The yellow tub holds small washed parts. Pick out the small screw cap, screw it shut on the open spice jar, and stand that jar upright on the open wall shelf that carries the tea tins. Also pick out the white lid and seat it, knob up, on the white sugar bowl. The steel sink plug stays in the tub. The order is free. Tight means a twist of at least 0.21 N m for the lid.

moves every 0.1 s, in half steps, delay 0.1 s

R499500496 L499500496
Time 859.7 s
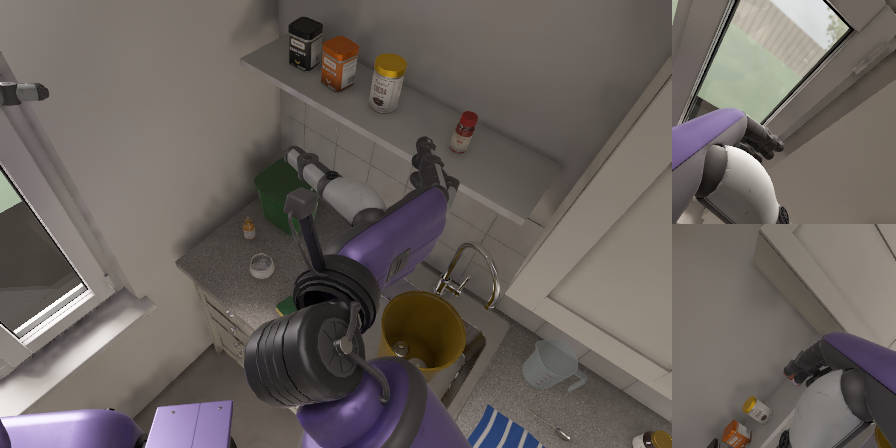C552 R526611368474520594596509525168t526482716i537682718m507683719r478684713l451681680e580677232 L375620401545535582589470465168t526518716i537318718m507317719r478316713l451319680e264609305

hold
R502498496 Li501500500m501500500r500518502l500504502
L502496496i503500500m502500500r501572489l503539511
Li504500500m503500500r503603448l510593492
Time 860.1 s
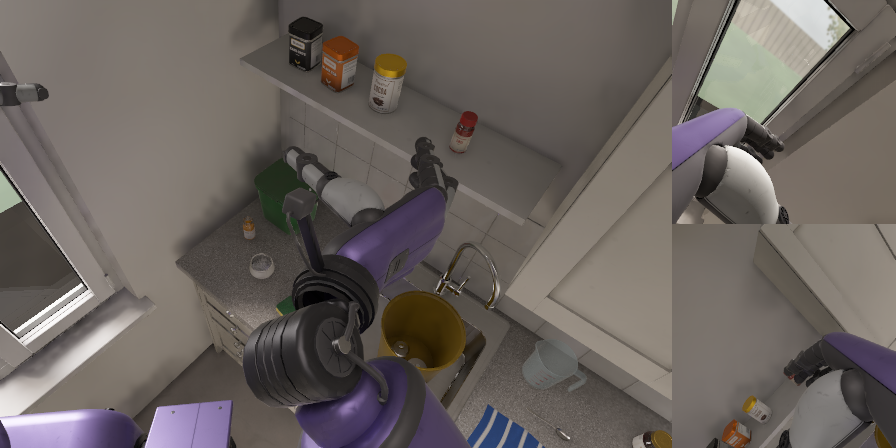C552 R526611368474520594596509525168t526482716i537682718m507683719r478684713l451681680e580677232 L375620401545535582588470465168t526518716i537318718m507317719r478328714l451323682e264609305

Lm503500500r504587407l513605443
Lr503539419l509567421
Lr502507458l502518438
Ll500499477
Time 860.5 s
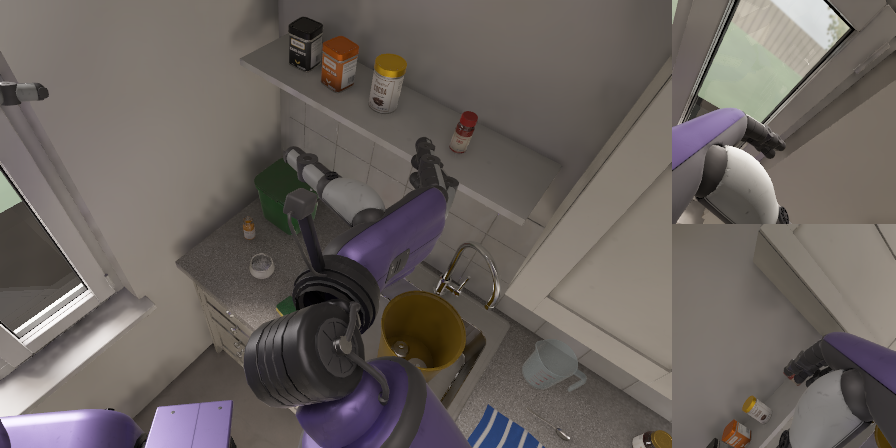C552 R526611368474520594596509525168t526482716i537682718m507683719r478684713l451681680e580677232 L375620401545535582588469465168t526519716i541318718m511317719r482430619l463434614e264609305

Lr500499497l502500494
Lr500499498l501500497
Ri501500500m501500500r500482502l500496502 Ll501500497
Ri503500500m502500500r501428488l503461511 Ll500499498
Ri504500500m503500500r503397448l510407492 Ll500499498
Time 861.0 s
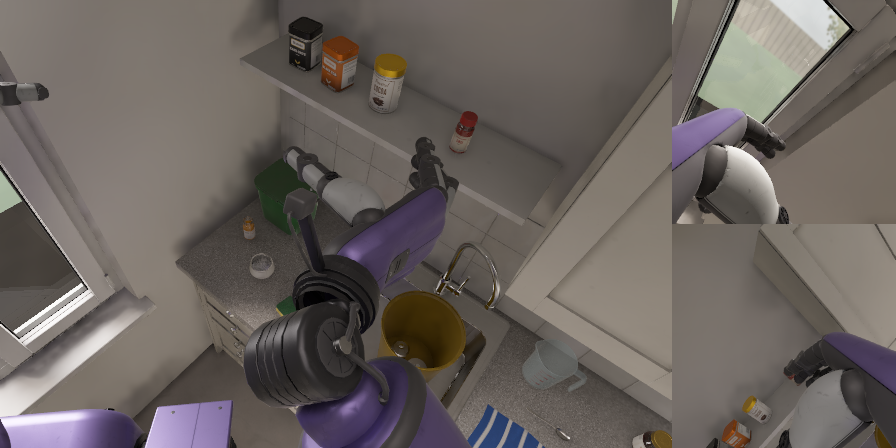C552 R526611368474520594596509525168t526482716i537682718m507683719r478680713l451680681e580677232 L375620401545535582588470465168t526519716i541318718m511317719r483430616l463433607e264609305

Rm503500500r504414407l513395443
Rr504461420l509434421 Ll500499498
Rl502482438
Rl500501477
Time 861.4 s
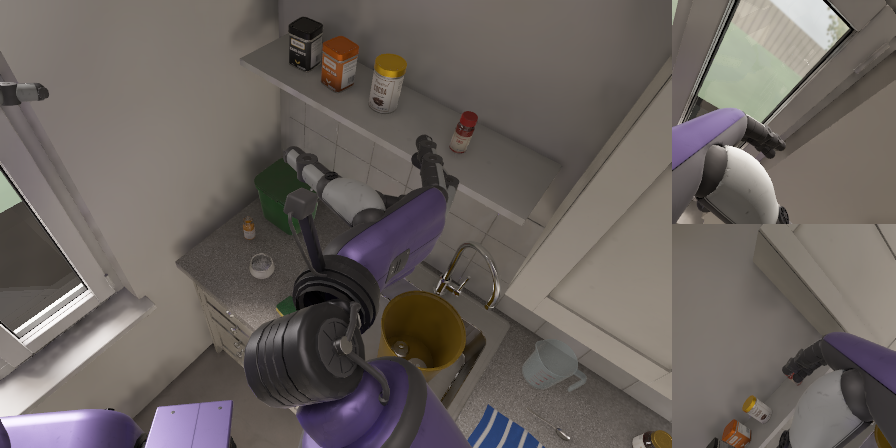C552 R526611368474520594596509525168t526481716i541682718m511683719r482570627l463566633e580677232 L375620401545535582588470465168t526519716i541318718m511317719r483430616l462432605e264609305

Rt500501500i501498501m500499500r500500497l500502490 Lt500499500i501502501m500501500
R510506504496498498500t500509502i501488501m500491500 L507498490497500494500t500491502i501512501m500509500
R524516519486496497500t500514502i500485501m500488500l501501496 L517498483492500489500t500486502i500515501m500512500
R538530531477494497500t500514501i500489500m500488500 L529496478486500480500t500486501i500511500m500512500
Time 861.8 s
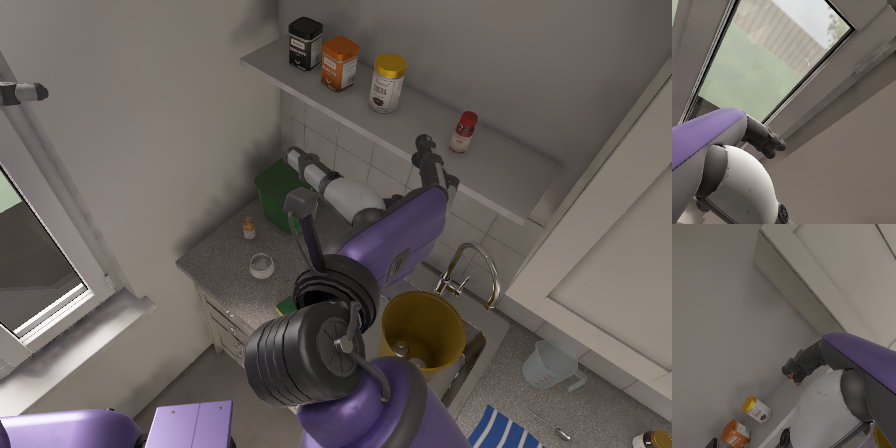C552 R527612369473523594596509525164t526485717i542673720m511678719r483570616l462568605e581677234 L376620400546535582588466465163t526514717i542327720m511322719r483430616l462432604e265610305

R546542539470494495500i500490499m500488500 L537496475482502476500i500510499m500512500
R549550542470492492500i500489500m500488500 L542498471479502473500i500511500m500512500
R544558541469488491500i500489500m500488500 L542498471478502471500i500511500m500512500
R542562535469488488500t500503498i500488500m500488500 L543498470478504471500t500497498i500513500m500512500
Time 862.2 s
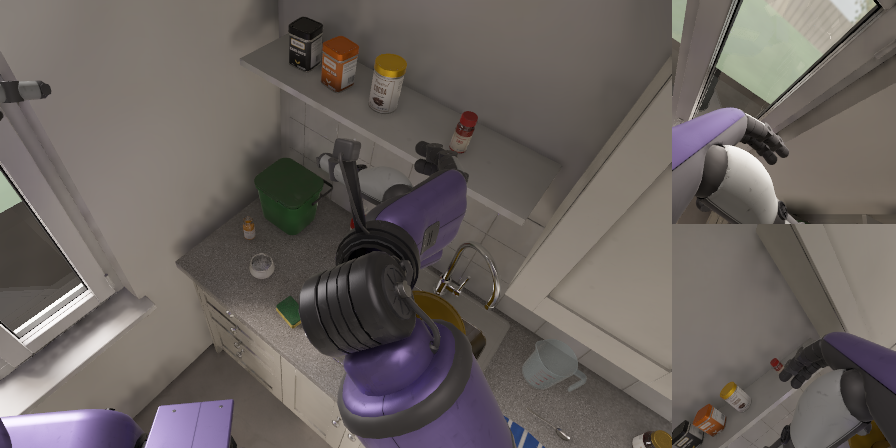C552 R535622377469542585595511529137t527499720i541660719m511664719r483570616l463568604e582676238 L383620395551536578581449471136t527501720i541340719m511337719r483430616l462432604e268610308

R539568532471488487500t500510500i500489500m500488500 L547496469477504473500t500490500i500512500m500512500
R535570530473488484500t500512500i500488500m500488500 L546498470475504471500t500488500i500512500m500512500
R532574528473486484500t500512500i500488500m500488500 L546498470475504471500t500489500i500512500m500512500
R528578523475486482500t500511500i500488500m500488500 L547500471477504473500t500489500i500512500m500512500
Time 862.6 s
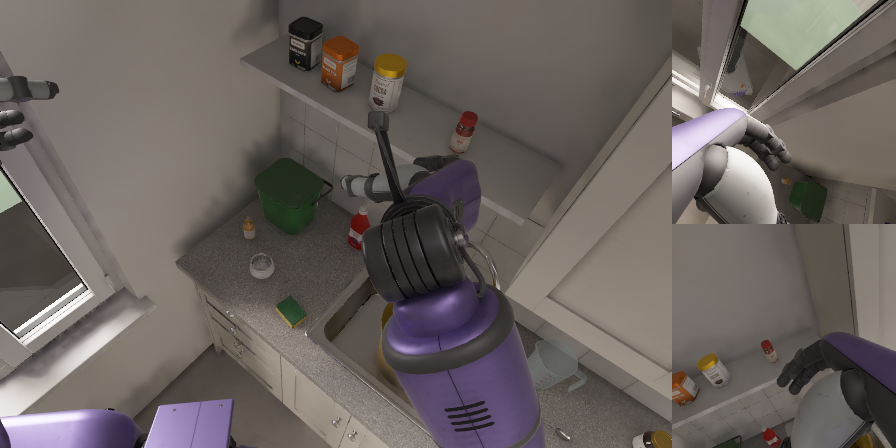C552 R544638384465563569592510538114t526507718i541646719m511648719r483570616l463568604e585677246 L394619388560538571567428482114t527493718i541355719m511352719r483430616l462432604e272611312

R524580522476486481500t500511500i500488500m500488500 L547498471477502473500t500489500i500512500m500512500
R524582519476484478500t500511500i500488500m500488500 L549496473475502474500t500489500i500505500m500512500
R521584516478484477500t500511500i500488500m500488500 L550498474475502474500t500489500i500505500m500505500
R519586515481482477500t500511500i500488500m500488500 L551498476474502473500t500489500i500503500m500504500
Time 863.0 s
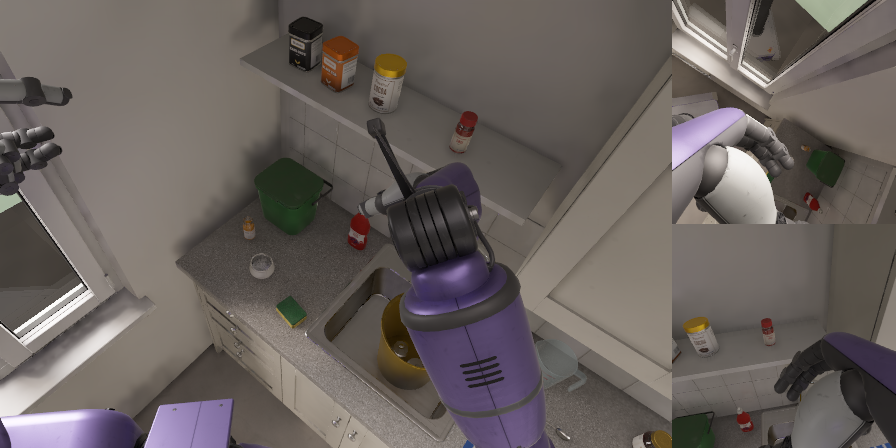C552 R549657388466580550587506550085t526520718i541630720m511633719r483570616l463568604e587681253 L405619382567538564551414498085t527480718i541369720m511367719r483430616l462432604e276614317

R515588513481482477500t500511500i500488500m500488500 L550500477474500473500t500489500
R515586513479480478500t500511500i500494500m500488500 L551498478475500474500t500498500i500502500m500503500e512528544
R515586510481478480500t500511500i500494500m500495500 L551498479475500474500t501487498i499508499m500508498r500500496l501499497
R517584512482478481500t500512500i500496500m500495500 L551498479474498475500t500498500i500501500m500501500r499500500l501500500
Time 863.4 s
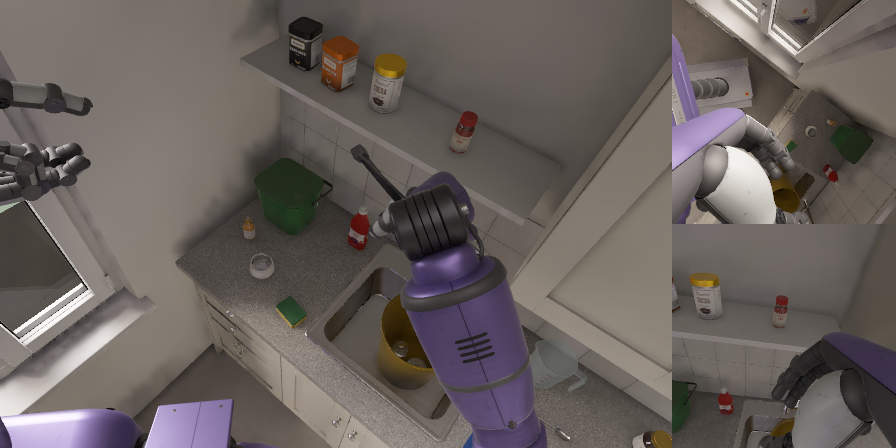C552 R553677392473591532578501563056t527534718i541616720m511617719r483570616l463568604e590687257 L416620378573537558533407517070t527468718i541372719m511371719r483430616l462432604e281616322

R515582513483476480500t500512500 L554500481474498475500t500487498i500504499m500505499r500500497l501500498
R514578514483474480500t500501500m500499500 L557500484474496475500t499502501i501495500m500496501r500500502l500500502
R512576513483474483500t500509498i499495499m500494498r500501497l500500498 L555500486472496477500l500500501
R512574513485474484500t500505500i500500499m500499500r500501500l501500500 L555500486471496478500i500496501
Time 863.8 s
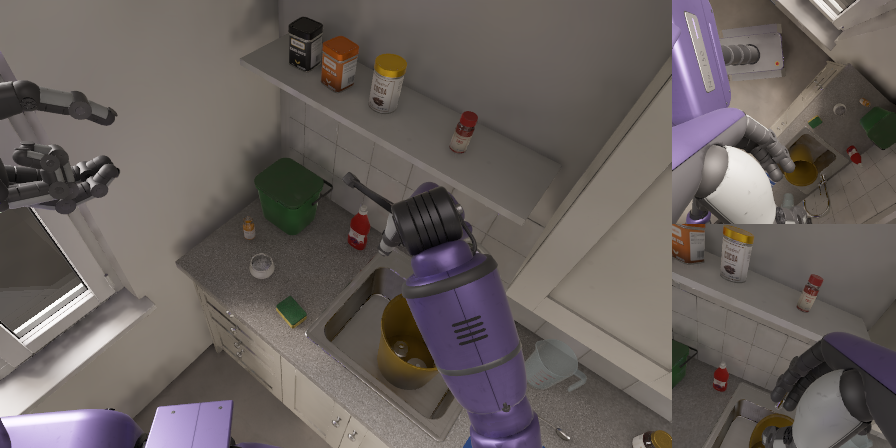C552 R557696394482597514564501577040t527547718i541612720m511613719r483570616l463568604e591691259 L428619374576535554515409538056t527459717i541376719m511376718r483430613l463432603e286619327

R512572513486472486500t500509498i500497499m500497499r500501499l500500499 L557500487472494477500
R511568512489472486500t501515497i499494499m500494498r500501495l501501496 L560502487472494477500
R510566513489472486500t500501500i500501501m501500500r500500501l500500501 L560502487471494478500
R508562511489470486500t500505499i500499499m500498499r500500498l501500498 L557502487471494478500e522528534
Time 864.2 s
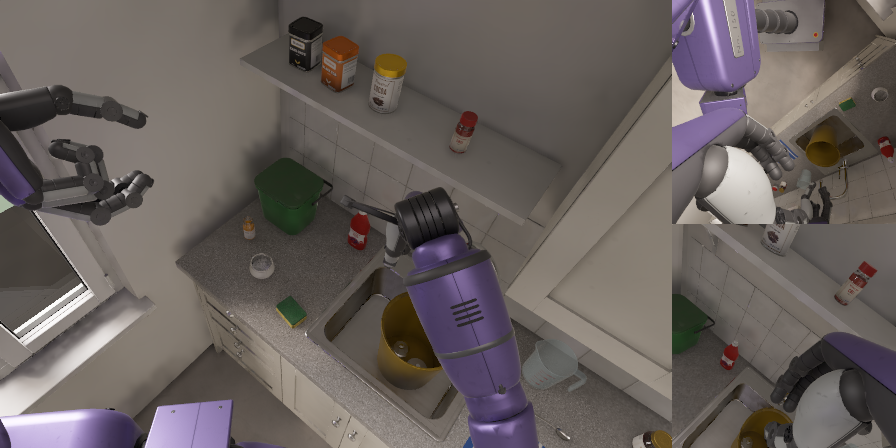C552 R560712397491600499545505589026t527556716i541608718m511608718r483571614l463569603e591692261 L441620371578536551499419558065t526464718i541372720m511372719r483430615l462432604e292623332

R508562511489470486500t499492502i501506501m500506502r500500503l500500503 L555502488472492480500e511516517
R508560511490470487500r500500502l500500502 L557500487471492481500e510508507
R507558510489470488500 L555498486471494481500e511506509
R507554510490470487500 L554498487471494481500e511508509
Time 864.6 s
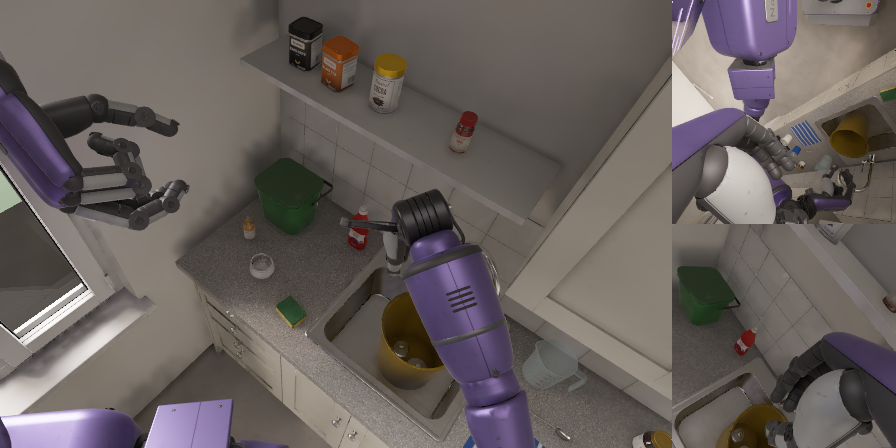C552 R562726400503599487524512596031t526554717i541611719m511611719r483571615l463569604e592693266 L454621369579538548484436575065t526464718i541372720m511372719r483430615l462432604e297623332

R505556511490470487500 L553500491471492481500e514518520
R505552509492468489500l501500500 L551500493471490481500e519536540
R505550509492468489500 L553498491469492482500e523544550
R505550509492468489500 L554500490469492482500
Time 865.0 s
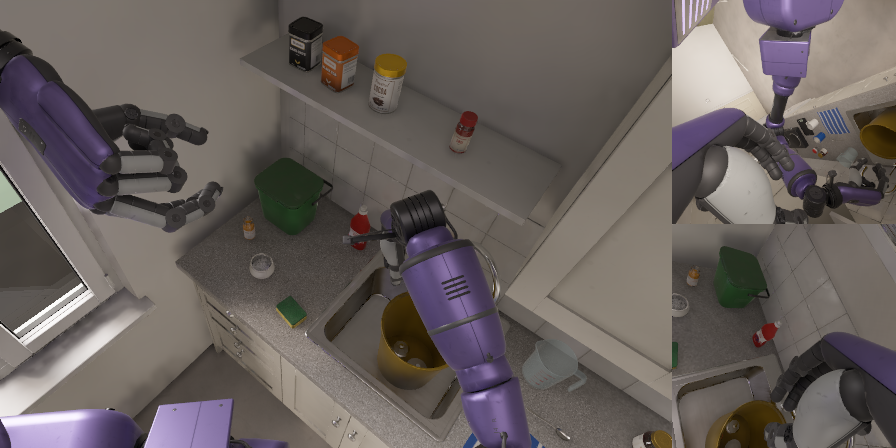C552 R565739402516597480501520598033t526552717i541612719m511612719r483571616l463568605e593696271 L466621367580539545471458586065t526464718i541372720m511372719r483430615l462432604e301623331

R507548507495468489500 L554500493469492482500
R508550506495468491500 L552502494469492482500
R508546506495468491500 L552500494471492481500
R511546506496466493500 L551500498471490481500
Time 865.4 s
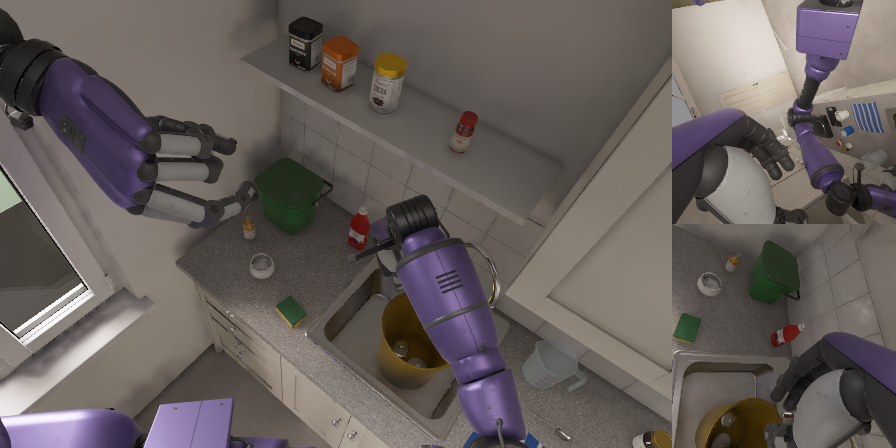C552 R567750405530593479479528594034t526552717i541612719m511612719r483571616l463568605e593697275 L478621366581542541462485591065t526464718i541372720m511372719r483430615l462432604e307627336

R513546505496466493500 L550504500471490481500
R514544503496466493500 L549504503471490481500
R514542503497466494500 L547508505471490481500
R517540506497466497500 L545512512472488480500
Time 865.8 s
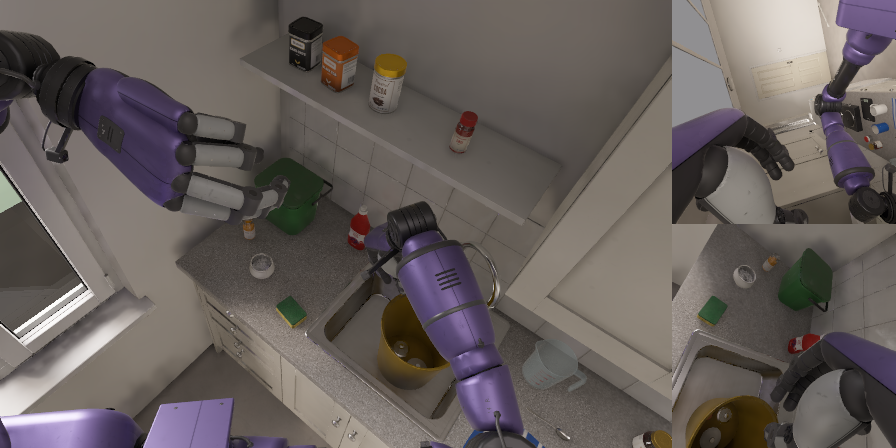C552 R570760407541590483457535583034t526552717i541612719m511612719r483571616l463568605e593698277 L489621366582542538453511588065t526464718i541372720m511372719r483430615l462432604e310632341

R518542505497466497500 L543516517474486478500
R518540505497464497500 L543520519474486478500
R520540503496464496500 L541522519474486478500
R523538503496466498500 L538522522475486477500
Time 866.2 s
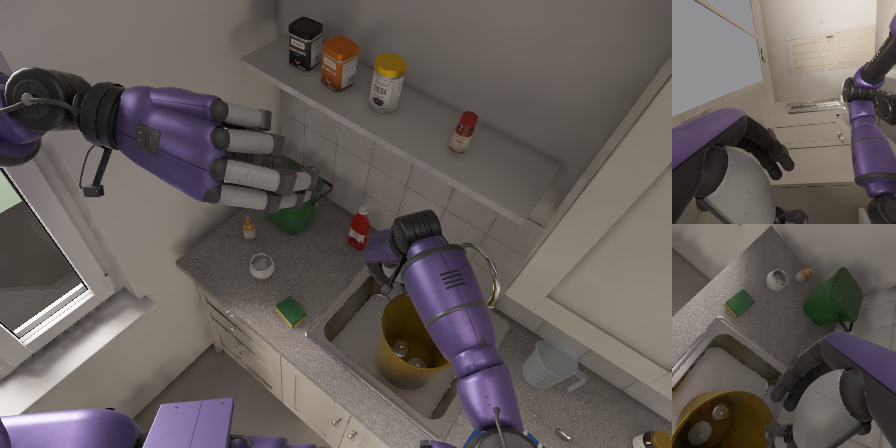C552 R574770410547588493437539567034t526552717i541612719m511612719r483571616l463568605e593698277 L500624371584539538448537577065t526464718i541372720m511372719r483430615l462432604e312638346

R523538503496466498500 L535520522478486474500
R524536505496466498500 L532520519481486474500
R523536503494466497500 L531522515481486474500
R525536503493466498500 L527520510482484473500
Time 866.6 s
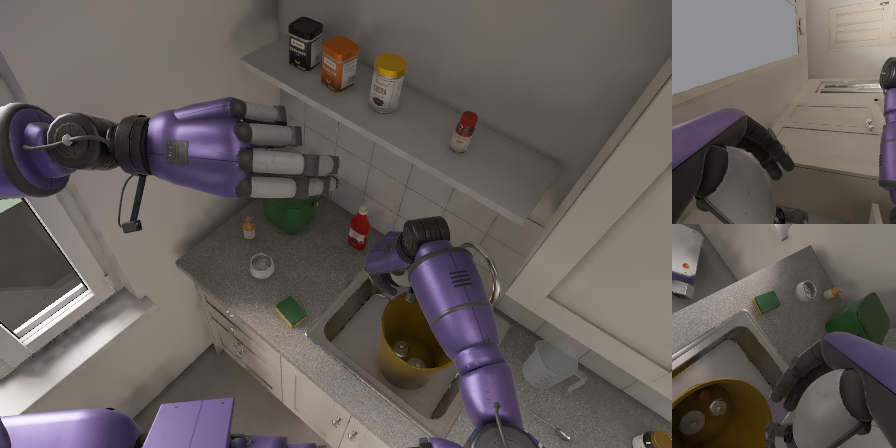C552 R579778412549587503422542546034t526552717i541612719m511612719r483571616l463568605e594700279 L508629377585532541448559562065t526464718i541372720m511372719r483430615l462432604e314648353

R527536505493466498500 L521520510484484471500
R527536505492466497500 L515518507485486473500e520608553
R525534506492466497500 L508518503488486473500e519596543
R528532506490466496500 L503512497491488476500e513576531
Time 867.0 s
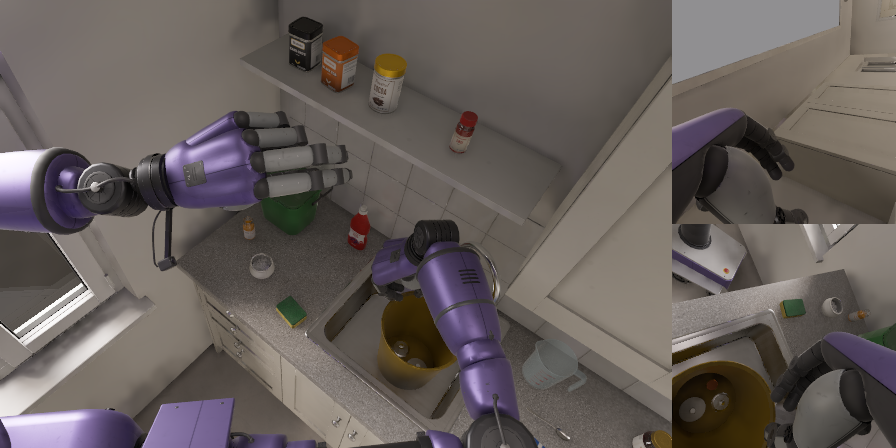C552 R585788415547587512412545517034t526552717i541612719m511612719r483571616l463568605e594705286 L513633381585520548457579544065t526464718i541372720m511372719r483430615l462432604e318665362

R531530504490468496500 L500510492495488480500e509560524
R528532503490468496500 L497508491496490484500e505542517
R530532505489468494500 L499506490497492489500e504532513
R528530506489470494500 L497504494497494494500e500528511
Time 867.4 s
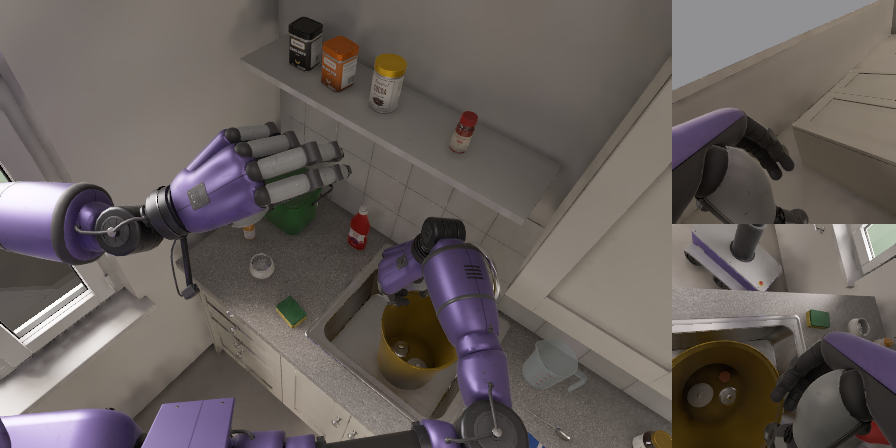C552 R591794417544588518411546494034t526552717i541612719m511612719r483571616l463568605e594710291 L512634381584511554465586537065t526464718i541372720m511372719r483430615l462432604e320670364

R525526506490472493500 L499502496e496522510
R523520503490476493500 L499498496501500501500e493518510
R520516503492480491500 Le491522511
R517512503493484493500
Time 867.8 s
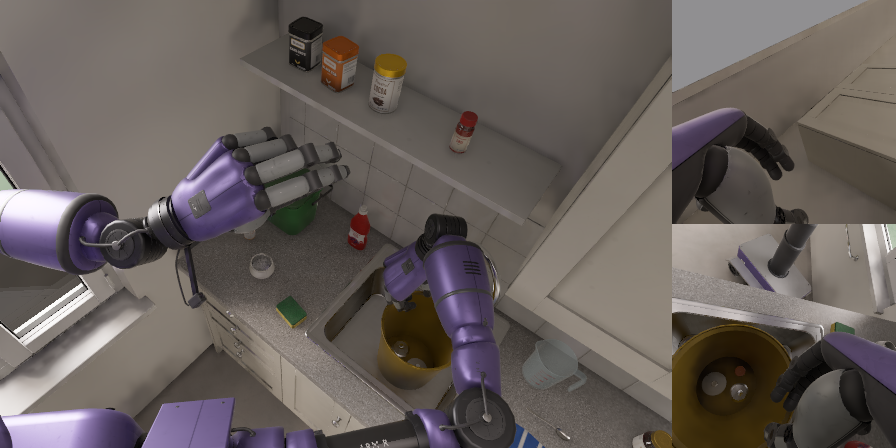C552 R596800419542588521417546470034t526552717i541612719m511612719r483571616l463568605e593718299 L512635381583509556467588535065t526464718i541372720m511372719r483430615l462432604e321671364

R513512502494488494500
R510506499497492494500
hold
hold
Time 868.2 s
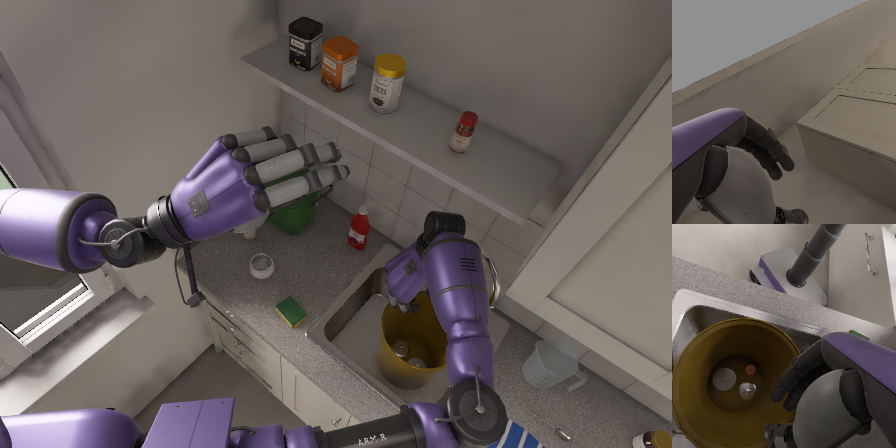C552 R599803420542588522422547459034t526552717i541612719m511612719r483571616l463568605e591722304 L512635381583509556467588535065t526464718i541372720m511372719r483430615l462432604e321670364

hold
hold
hold
R502500496
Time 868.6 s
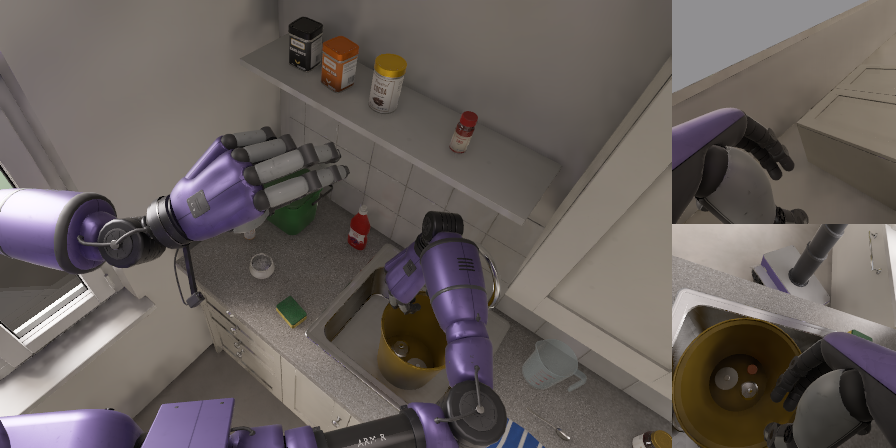C552 R599802420543588522422548460034t526552717i541612719m511612719r483571616l463568605e592722304 L512635381583509556467588535065t526464718i541372720m511372719r483430615l462432604e321670364

R502498493 L500494492
R502498493
hold
L500498494
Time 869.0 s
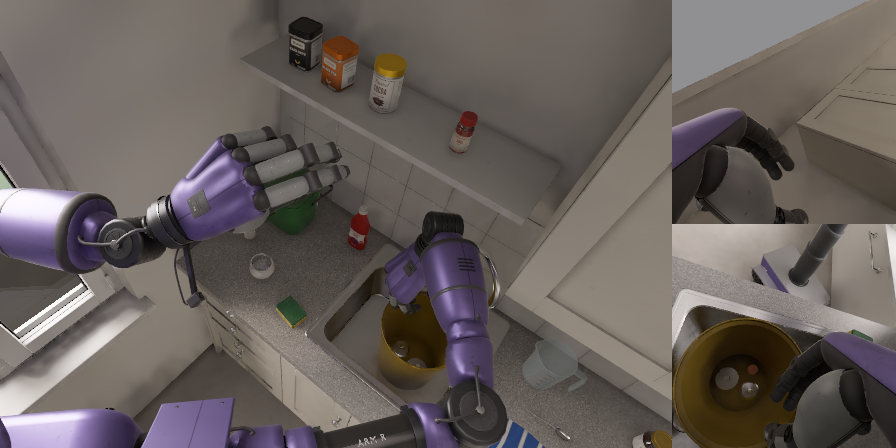C552 R599802419543587522422548460034t526552717i541612719m511612719r483571616l463568605e592722303 L512635380583509556467588535065t526464718i541372720m511372719r483430615l462432604e321670364

hold
R502500493
R506512480499494499500
R512526463496486496500
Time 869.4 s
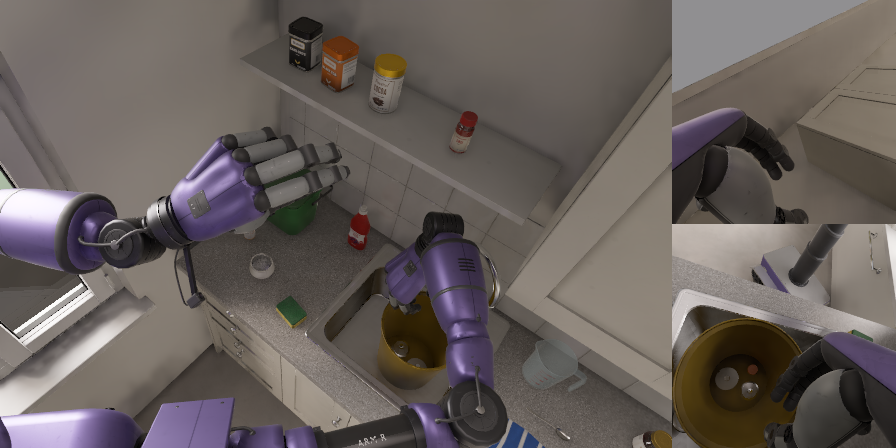C552 R600803419543588522422548460034t526552717i541612719m511612719r483571616l463568605e592722303 L512635380583509556467588535065t526464718i541372720m511372719r483430615l462432604e321670364

R518542447499482496500
R523552437502482496500
R524562435507488499500
R524570441510492504500
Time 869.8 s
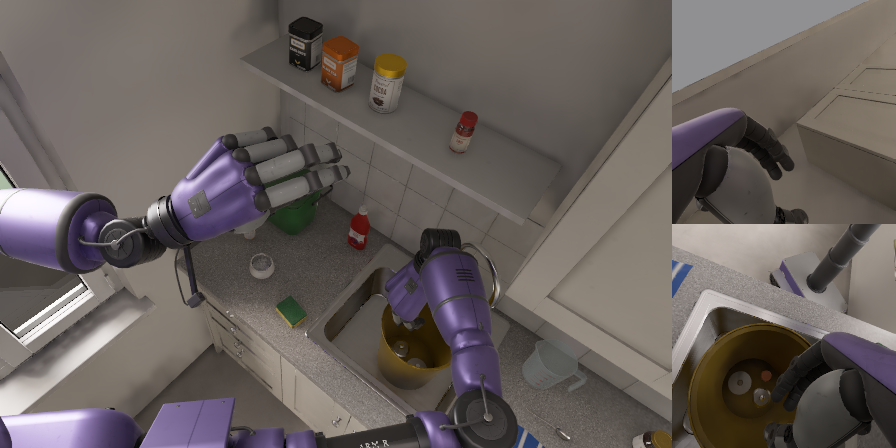C552 R603812410544586526430551450034t526552717i541612719m511612719r483571616l463568605e593714295 L512635380583509556467588535065t526464718i541372720m511372719r483430615l462432604e321670364

R524576455504492510500
R519580471495490513500
R513576485488488511500
R510570490486488508500
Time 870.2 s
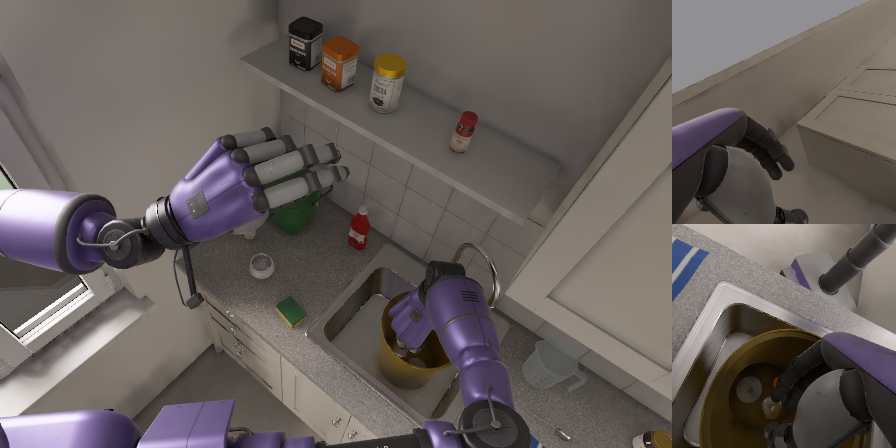C552 R607828401539586532431550448034t526552717i541612719m511612719r483571616l463568605e594706288 L512635380583509556467588535065t526464718i541372720m511372719r483430615l462432604e321670364

R507558493486490505500
R504548493487492504500
R504538496489494500500
R503532497490496498500
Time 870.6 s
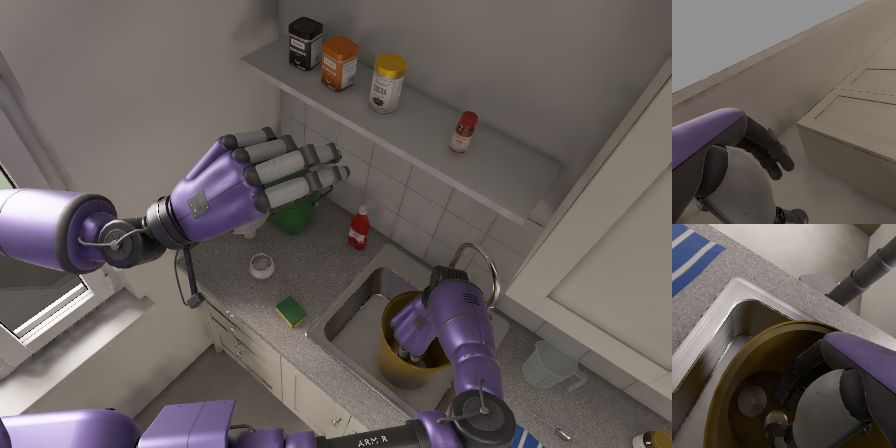C552 R609842399531592526433540437034t526552717i541612719m511612719r483571616l463568605e593718296 L512635380583509556467588535065t526464718i541372720m511372719r483430615l462432604e321670364

R500518497
R500504497500498497500
hold
R499496496
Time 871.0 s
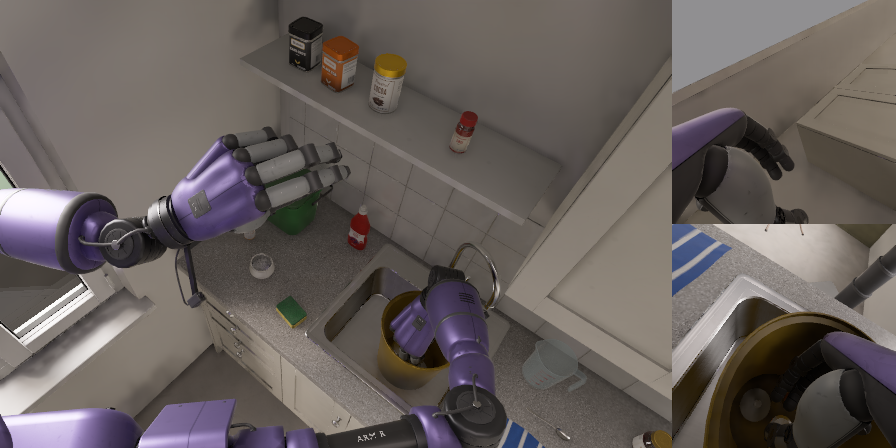C552 R609847399530593522435537434034t526552717i541612719m511612719r483571616l463568605e592723300 L512635380583509556467588535065t526464718i541372720m511372719r483430615l462432604e321670364

hold
hold
R509520497493504504500
R514542495486506508500
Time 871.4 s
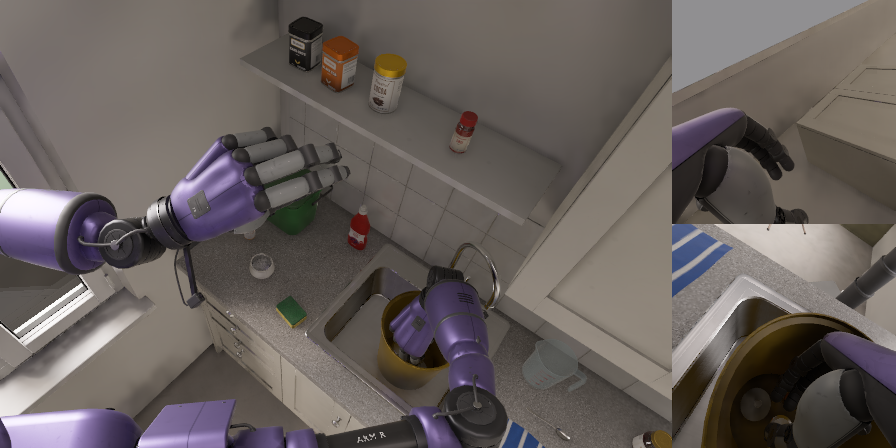C552 R609847399530593522435537434034t526552717i541612719m511612719r483571616l463568605e592725301 L512635380583509556467588535065t526464718i541372720m511372719r483430615l462432604e321670364

R516564493481506512500
R516574493480502511500e455608595
R511574492481494507500
R504568493483486502500
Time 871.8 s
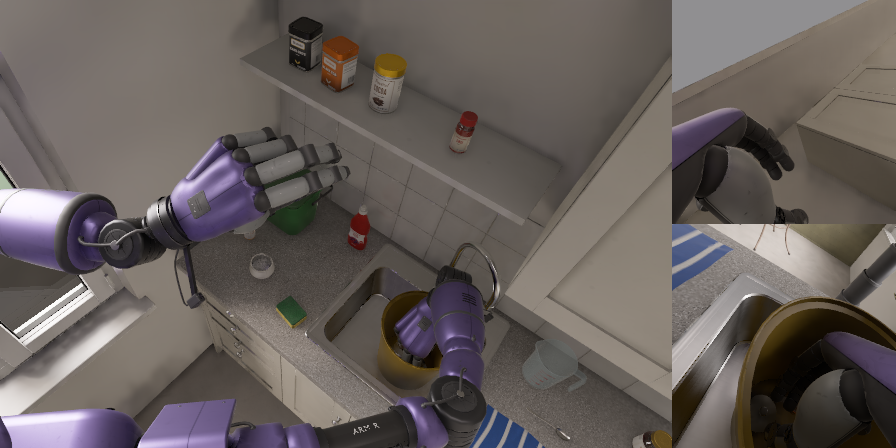C552 R612859397521597509430521432034t526552717i541612719m511612719r483571616l463568605e588739312 L512635380583509556467588535065t526464718i541372720m511372719r483430615l462432604e321670364

R497558491486484500500
R495548491489482497500
R496536493493482496500
R494526494496484496500
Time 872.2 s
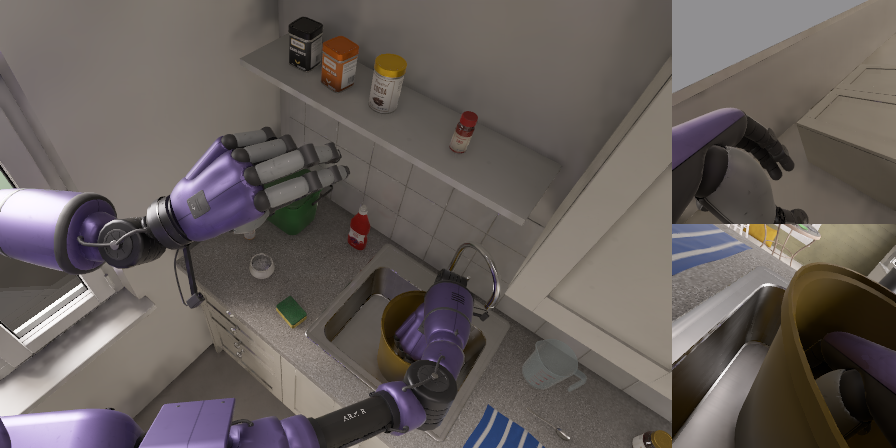C552 R612872395514599500437509423034t526552717i541612719m511612719r483571616l463568605e579752325 L512635380583509556467588535065t526464718i541372720m511372719r483430615l462432604e321670364

R494516494497488497500
R496508493497490497500
hold
R499502499
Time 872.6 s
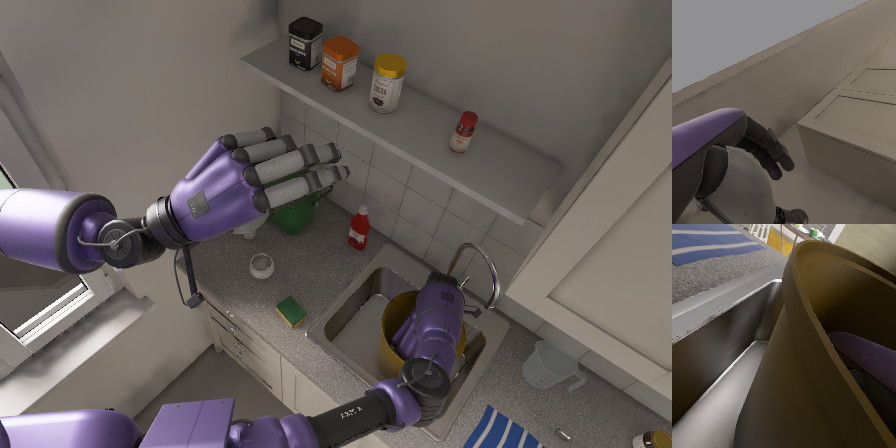C552 R612877395516599499446508416034t526552717i541612719m511612719r483571616l463568605e578755326 L512635380583509556467588535065t526464718i541372720m511372719r483430615l462432604e321670364

R500500497
hold
hold
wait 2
R499498496
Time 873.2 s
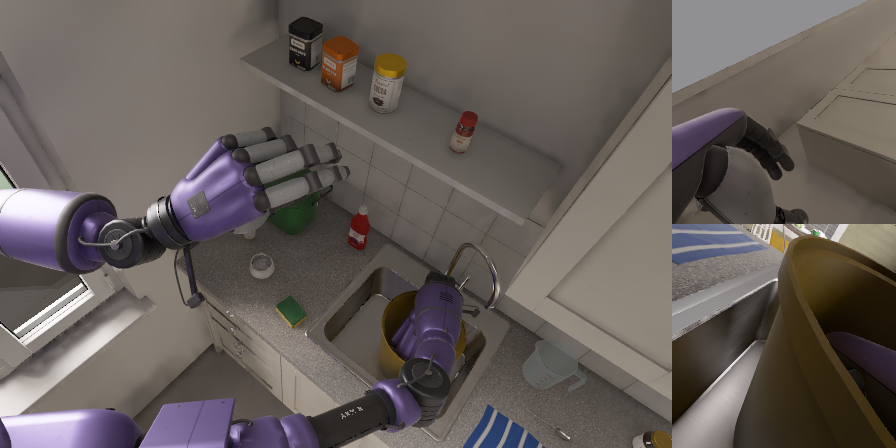C552 R612877395516599499446508416034t526552717i541612719m511612719r483571616l463568605e578755326 L512635380583509556467588535065t526464718i541372720m511372719r483430615l462432604e321670364

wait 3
R499500496t500504500i500495500m500495500
hold
Ri500495500m500495500
Rt500503500i500495500m500495500
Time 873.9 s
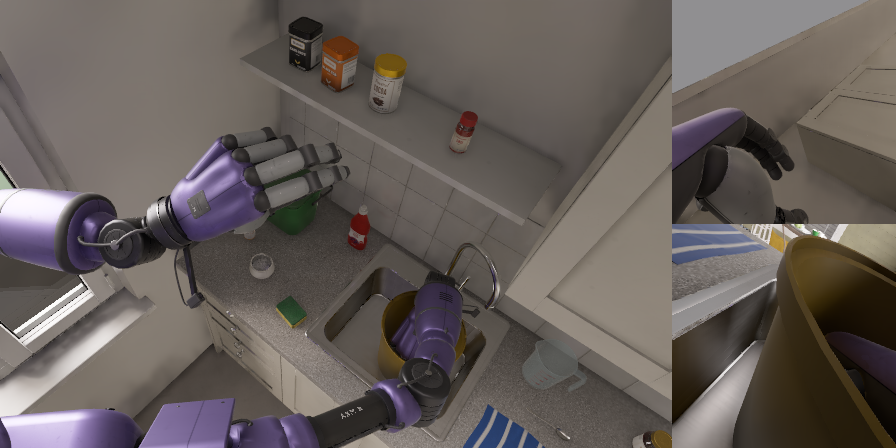C552 R611877395516599499446508416027t526555717i541608719m511608719r483571616l463568605e578755326 L512635380583509556467588535065t526464718i541372720m511372719r483430615l462432604e321670364

Ri500495500m500495500
Rt500503501i500495500m500495500
Rt500503501i500495500m500495500
Rt500504500i500495500m500495500
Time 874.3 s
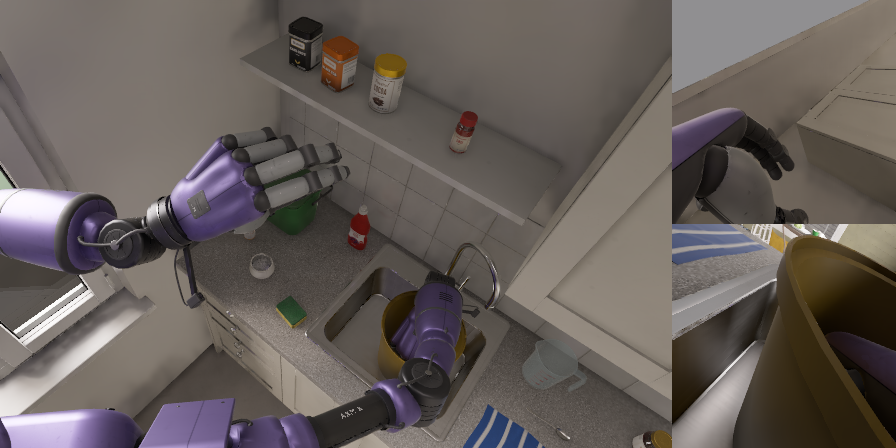C552 R611877395516599499446508416018t527558717i541602719m511603719r483571616l463568605e578755326 L512635380583509556467588535065t526464718i541372720m511372719r483430615l462432604e321670364

Rt500501500i500495500m500495500
Ri500494500m500495500
Ri500499500m500495500
R500500497m500495499
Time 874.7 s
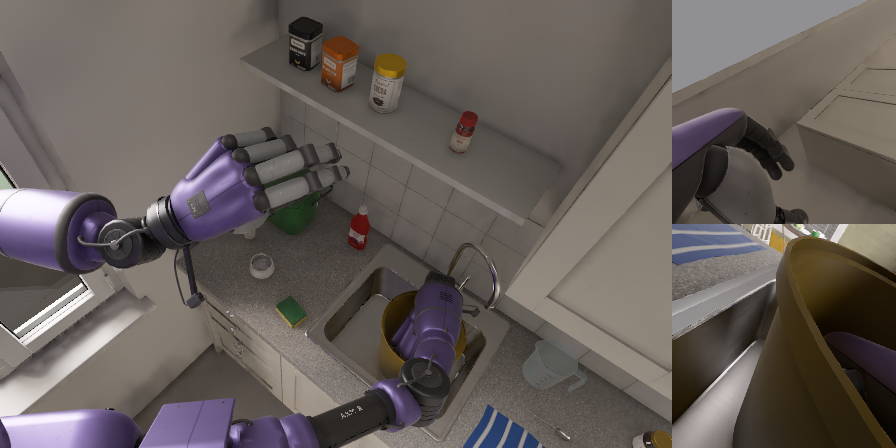C552 R611877395516599499446508416013t527558718i542597720m511597720r483571616l463568605e578755327 L512635380583509556467588535065t526464718i541372720m511372719r483430615l462432604e321670364

Rt500507498i499497499m500499499r500500499l500500499
Rt500511497i499494498m500500499r500500496l500500497
Rt501514496i498491497m500499499r500500495l501501495
Rm500497499r500500495
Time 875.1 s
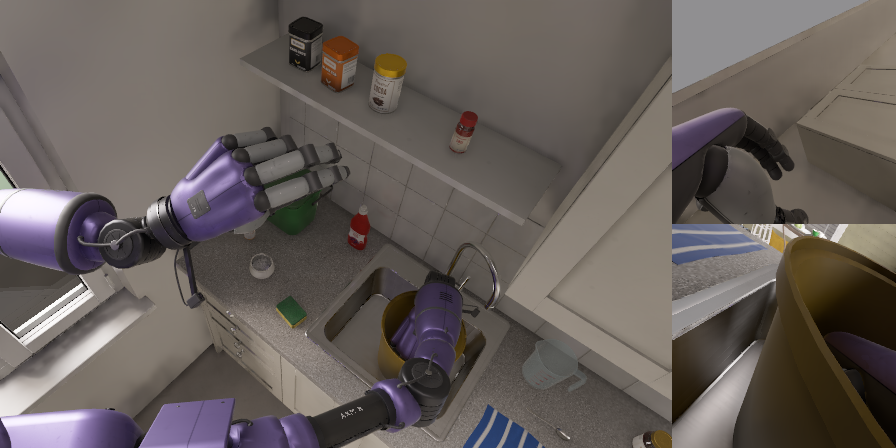C552 R611877395516599499446508416009t526560718i542597720m511594718r483571615l463569603e578755326 L512635380583509556467588535065t526464718i541372720m511372719r483430615l462432604e321670364

Rr500500495l501501496
Rr500501495l501501496
Rm500498499r500501495l501501496
Rr499501495l501501496
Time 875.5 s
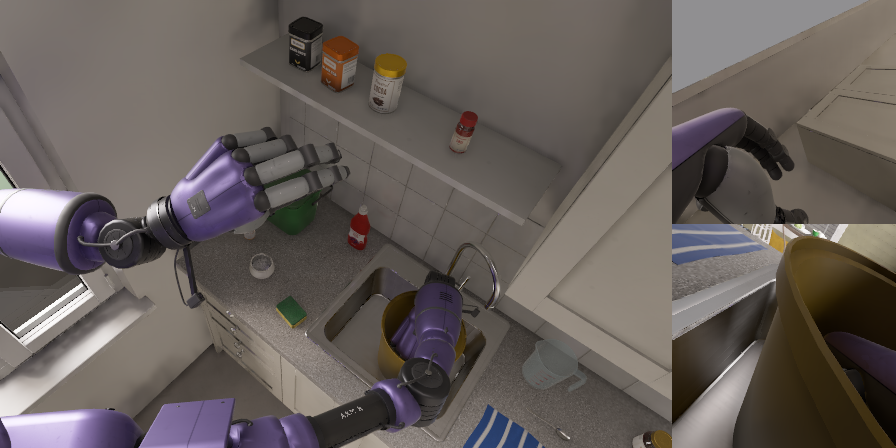C552 R611877395516599499446508416008t526561717i542596720m511593718r483571608l463570598e578755327 L512635380583509556467588535065t526464718i541372720m511372719r483430615l462432604e321670364

Rr499501495l500501496
R499494496500502500500
R500482494503508500500r500501496l500501496
R500462494508514500500
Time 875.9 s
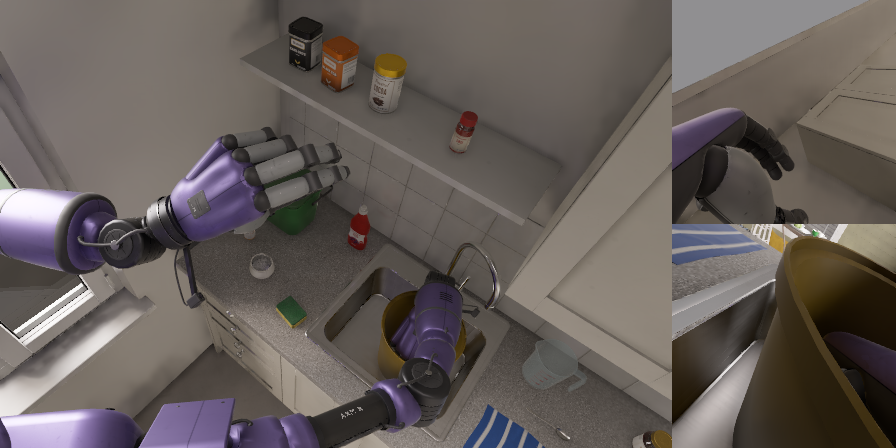C552 R611877395516599499445508417008t526561717i542596720m511593718r483571602l462572593e578755326 L512635380583509556467588535065t526464718i541372720m511372719r483430615l462432604e321670364

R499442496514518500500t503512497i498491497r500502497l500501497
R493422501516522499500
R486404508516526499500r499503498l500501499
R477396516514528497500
